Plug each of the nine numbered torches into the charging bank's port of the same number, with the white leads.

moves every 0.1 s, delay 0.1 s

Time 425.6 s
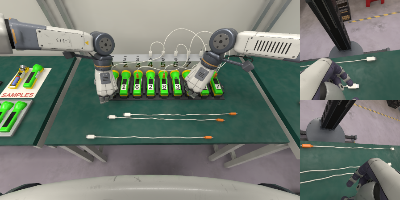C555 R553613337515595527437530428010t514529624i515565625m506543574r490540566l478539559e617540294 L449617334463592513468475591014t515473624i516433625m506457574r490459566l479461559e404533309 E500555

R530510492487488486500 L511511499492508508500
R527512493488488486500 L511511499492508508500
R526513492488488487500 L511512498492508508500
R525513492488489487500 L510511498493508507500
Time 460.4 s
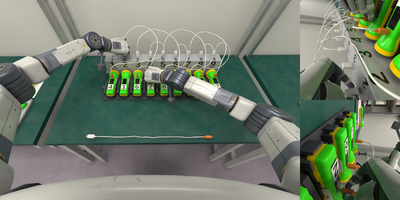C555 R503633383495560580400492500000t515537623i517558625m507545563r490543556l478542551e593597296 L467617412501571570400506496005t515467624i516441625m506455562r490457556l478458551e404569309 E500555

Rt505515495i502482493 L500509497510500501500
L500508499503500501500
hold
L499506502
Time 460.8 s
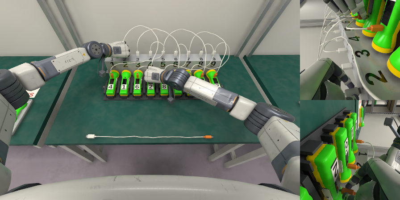C555 R503633383495560580400492499000t515536624i516558625m507545563r490543556l478542551e594597296 L467618411501561579400506496005t515467624i516441625m506455562r490457556l478458551e400571307 E500555

L499506502498500500500
Lt506484495
hold
R501505502
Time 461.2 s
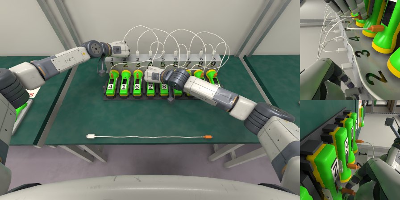C555 R503633383495560580400492500000t515536624i516558625m507545563r490543556l478542551e593597296 L467618411501562578400506496005t516467624i516441625m506455562r490457556l478458551e401570307 E500555

R501503501 L500504501
R500501501t503511497i502488496 L500501501t503489496i502512496
R500500501t501503499i501497499 L500499501t501497499i501503499
R500499501t500499500i500501500 L500498500t500501500i500499500
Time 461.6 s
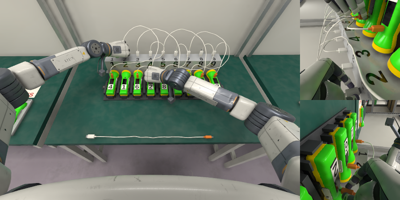C555 R503633382495560580400493500000t515536624i516558625m507545563r490543556l478542551e594597296 L467617410501563578400506496005t516468624i516441625m506455562r490457556l478458551e400570306 E500555

R500498500t499497500i499504500 L500498500t500503500i500496500
R500497500t499497500 L500496500t499504500i499496500
R499491502t500498500 L500490502t500503500
R499486504t500504500i500495500m499499512r500497510l501497509 L499485503t499495500i500503500m500502512r500503511l501503509
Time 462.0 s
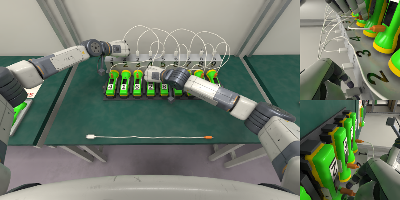C555 R503632382496561579400493500005t515533624i515561625m507545563r490543556l478542551e594596295 L467616410501563578400506496010t516471624i516438625m506455562r490457556l478458551e400569306 E500555

R499485504i500495500 L499485504t499495500
R500490502 L499489502t499495500r500502509
R500495501t500504500i501494500 L500495501t499496500i500504500
Rt500503500 Lt500496500i500504500
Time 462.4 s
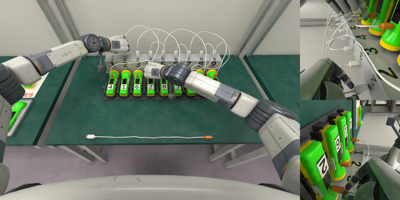C555 R503627383496561579400493500000t515536624i516557626m506543574r490540565l479539559e594595297 L467611411501563578400506496004t515467624i516440625m506457574r490460566l479461559e400566307 E500555

Rt500503501i501494500 Lt500496500
R500501500t500504500i501494498 Lt500496500i500504500
R500502500t500505500i501493498 Lt500496500i501504500
Rt500508499i500497499 L500502500t500496500i501504500
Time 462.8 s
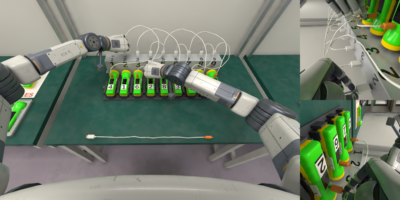C555 R503626383496561579400493500000t515538625i516554626m506544575r490540566l479539560e594594297 L467611411501563578400506496000t515463624i516444625m506457574r490460566l479461560e400566307 E500555

Rt501508498i501493498m500500499 L500504500t500496500i501505500
Rt502514495i503486495m500500497r500500498l500501498 L500506500t500495500
Rt502520492i504479491r500500497l501500497 L500507499t500494500i500506499
Rm500500497 L499509499t501493499i501507498
